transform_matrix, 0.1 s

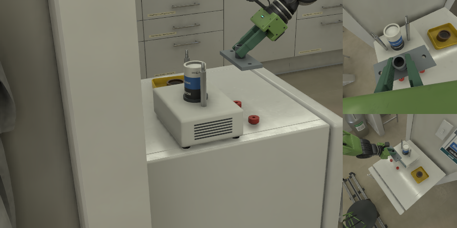R 882 -60 192, 68 -31 -66, -42 -91 0, 27. Base. Camera 1713 962 627, -47 -78 -42, -84 54 -4
matrix: 0.599 -0.417 0.683 0.882 -0.278 -0.909 -0.311 -0.060 0.751 -0.004 -0.661 0.192; gripper: 0.027
base: 0.000 0.000 0.000

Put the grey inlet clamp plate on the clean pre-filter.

matrix: 0.599 -0.401 0.693 0.928 -0.263 -0.916 -0.303 -0.076 0.756 -0.001 -0.655 0.220; gripper: 0.017
